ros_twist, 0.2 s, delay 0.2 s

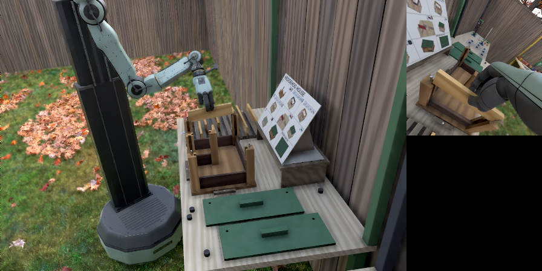R 415 363 240, 8 2 -100, 86 -50 6, 6, tips 19 44 148, 30 69 149, 7 69 150, -14 52 68. Base. Camera 1602 -486 897, -72 48 -49, 60 80 -9

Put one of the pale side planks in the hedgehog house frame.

twist: {linear: {x: 0.006, y: 0.012, z: -0.039}, angular: {x: -0.12, y: 0.07, z: 0.00}}
gripper: {position: 0.000}
thumb: {thumb_x: 0.000, thumb_y: 0.000, thumb_z: 0.000}
index: {index_x: 0.000, index_y: 0.000, index_z: 0.000}
middle: {middle_x: 0.000, middle_y: 0.000, middle_z: 0.000}
ring: {ring_x: 0.000, ring_y: 0.000, ring_z: 0.000}
cmd_vel: {linear: {x: 0.000, y: 0.000}, angular: {z: 0.00}}
